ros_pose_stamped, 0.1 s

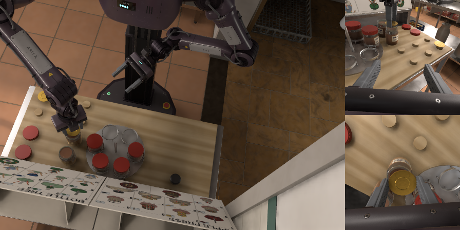R 482 -157 995, 0 0 -100, -64 77 0, 50. L 250 -26 1011, 72 -61 -34, -65 -76 0, 79. Base. Camera 948 139 2227, -44 4 -90, -16 98 13
right_pose: {position: {x: 0.4819, y: -0.1567, z: 0.9953}, orientation: {x: -0.338, y: 0.941, z: 0.001, w: 0.001}}
right_gripper: {position: 0.0497}
left_pose: {position: {x: 0.2504, y: -0.0260, z: 1.0108}, orientation: {x: 0.769, y: -0.281, z: 0.539, w: 0.199}}
left_gripper: {position: 0.0788}
base: {forward: 0.0000, left: 0.0000, turn_left: 0.000}

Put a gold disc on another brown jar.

right_pose: {position: {x: 0.4853, y: -0.1598, z: 0.9856}, orientation: {x: -0.337, y: 0.942, z: 0.000, w: 0.000}}
right_gripper: {position: 0.0361}
left_pose: {position: {x: 0.2508, y: -0.0254, z: 1.0107}, orientation: {x: 0.769, y: -0.281, z: 0.539, w: 0.200}}
